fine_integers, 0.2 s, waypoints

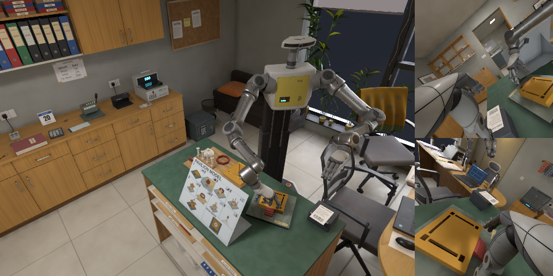R 723 -296 87, -10 7 -99, 51 86 0, 104, tips 9 -10 133, 25 112 135, 7 112 136, -11 43 72. L 697 29 232, 28 -31 -91, -62 67 -42, 104, tips 9 10 133, 25 -112 135, 6 -113 135, -11 -113 131. Base. Camera 1665 -641 1183, -83 3 -56, 7 100 -5
72331,-29629,8710,-8068,-29136,-559,10370,875,-1007,13303,2519,11200,13488,687,11188,13573,-1070,4304,7161,69668,2939,23185,-10678,27237,-5975,10370,876,996,13308,2487,-11243,13486,646,-11264,13529,-1138,-11323,13130,0,0,0

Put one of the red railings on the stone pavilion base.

72283,-29766,9467,-8068,-29135,-558,10278,975,-707,13403,2519,10900,13588,687,10988,13573,-1066,4305,7083,69683,2941,23170,-10679,27238,-5977,10370,878,986,13311,2493,-11248,13484,646,-11251,13532,-1140,-11320,13130,-9,3,0
